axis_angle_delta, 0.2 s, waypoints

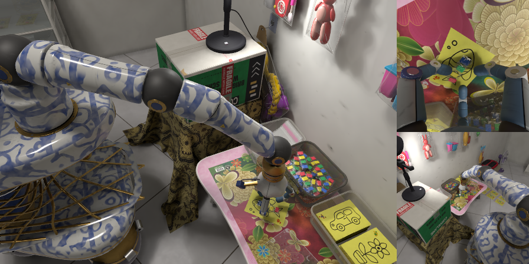R 603 -305 275, 5 -3 -100, 73 69 2, 44, tips 0 -30 133, 26 15 132, -26 15 133. Camera 257 -671 1089, 22 65 -72, 94 -35 -3

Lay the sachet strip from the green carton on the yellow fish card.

position: -0.6 0.3 3.4; thumb: 0.0 0.0 0.0; index: 0.1 0.0 0.0; middle: 0.0 0.0 0.0
